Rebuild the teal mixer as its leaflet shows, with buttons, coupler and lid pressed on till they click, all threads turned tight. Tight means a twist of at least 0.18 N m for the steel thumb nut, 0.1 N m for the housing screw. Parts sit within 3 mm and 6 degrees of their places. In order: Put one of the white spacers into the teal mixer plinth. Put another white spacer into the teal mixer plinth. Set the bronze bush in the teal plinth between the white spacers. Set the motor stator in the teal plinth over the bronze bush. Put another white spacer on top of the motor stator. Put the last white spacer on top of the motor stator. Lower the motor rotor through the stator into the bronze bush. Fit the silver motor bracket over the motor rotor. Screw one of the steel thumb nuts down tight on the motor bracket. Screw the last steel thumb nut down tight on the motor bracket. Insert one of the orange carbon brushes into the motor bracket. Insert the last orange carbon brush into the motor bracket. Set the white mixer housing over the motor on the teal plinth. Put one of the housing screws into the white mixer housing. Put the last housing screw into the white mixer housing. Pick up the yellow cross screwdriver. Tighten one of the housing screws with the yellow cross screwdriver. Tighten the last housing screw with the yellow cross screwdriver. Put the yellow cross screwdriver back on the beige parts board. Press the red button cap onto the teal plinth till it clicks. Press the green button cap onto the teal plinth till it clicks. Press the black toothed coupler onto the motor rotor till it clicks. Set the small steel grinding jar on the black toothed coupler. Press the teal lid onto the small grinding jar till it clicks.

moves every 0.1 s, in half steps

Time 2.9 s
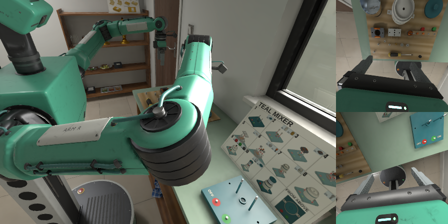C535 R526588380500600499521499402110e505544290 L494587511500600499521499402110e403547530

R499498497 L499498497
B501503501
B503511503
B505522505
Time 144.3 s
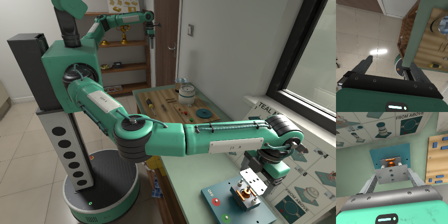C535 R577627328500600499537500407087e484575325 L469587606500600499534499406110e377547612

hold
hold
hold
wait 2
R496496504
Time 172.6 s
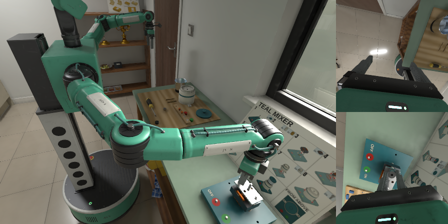C535 R573636336499600499569501572022e482578323 L469587606500600499534499406110e377548612

R497498501500606500500
R499498502499606502500
R499498502499606502500e508496506
R499498502498604499500
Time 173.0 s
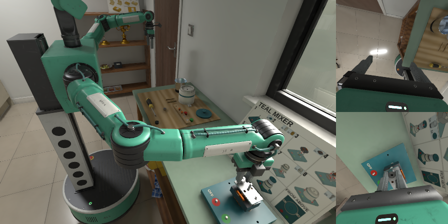C535 R573636336498600500600502500022e482579323 L469587606500600499534499406110e377547612

R499498502498586499500
R499498502500558500500
R501498503500540500500
R501498503500536500500
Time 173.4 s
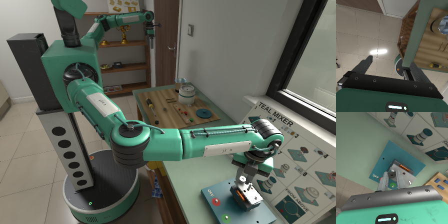C535 R573636336498600499588501452022e482579323 L469587606500600499534499406110e377547612

R501498503500534500500
R502498501500534500500
R502498501501552498500
R502498501501582498500e504496502
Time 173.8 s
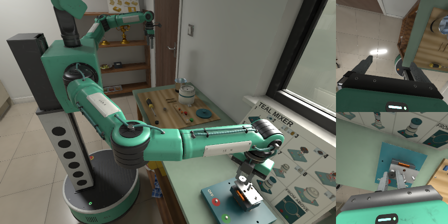C535 R573636336498600500568501427022e482579323 L469587606500600499534499406110e377547612

R502498501500600500500
R502498501500604500500
R502498501498586499500
R502498501499558497500
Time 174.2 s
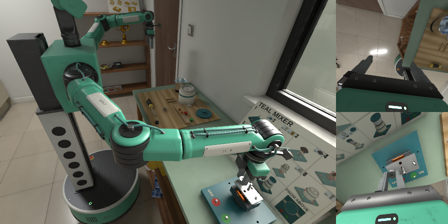C535 R573636336498600500502500400022e482579323 L469587606500600499534499406110e377547612

R502498501501542498500
R503498499501536498500
R503498499501534498500
R503498499499534497500
